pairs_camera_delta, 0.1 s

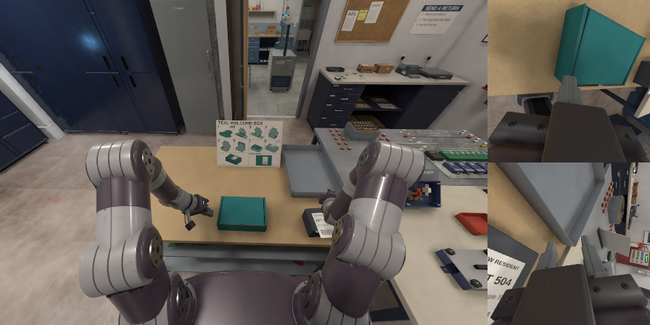R 391 152 750, 36 -13 92, 24 -94 -23, 40. L -149 225 725, 46 50 74, 88 -34 -32, 0. Base. Camera 1644, 0 -72 -69

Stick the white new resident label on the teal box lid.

R: position x=+32 y=+25 z=-22 rotation rx=+5.4 ry=+2.4 rz=-1.8 | L: position x=+0 y=+0 z=+0 | base forward=+0 left=+0 turn_left=+0.0
